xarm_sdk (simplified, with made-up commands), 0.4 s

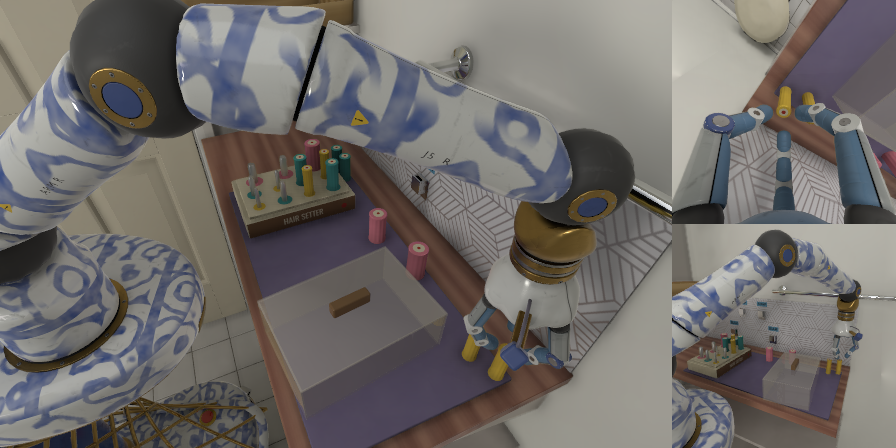R 658 -121 99, 9 4 -100, -41 91 0, 30, tips 0 -23 147, 20 11 146, -20 11 146. Base. Camera 430 -358 523, 5 75 -66, 99 -10 -3
arm.set_servo_cartesian([658.1, -120.5, 99.2, -179.8, 5.7, -155.9])
arm.set_gripper_position(178)
arm.move_thumb(0.0, -23.2, 146.9)
arm.move_index(19.7, 11.4, 146.2)
arm.move_middle(-19.6, 11.1, 146.1)
base.move(0.0, 0.0, 0.0)

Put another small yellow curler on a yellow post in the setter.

arm.set_servo_cartesian([659.6, -120.4, 96.6, -179.4, 6.0, -155.9])
arm.move_index(19.8, 11.5, 146.2)
arm.move_middle(-19.1, 10.6, 146.0)
base.move(0.0, 0.1, 0.0)
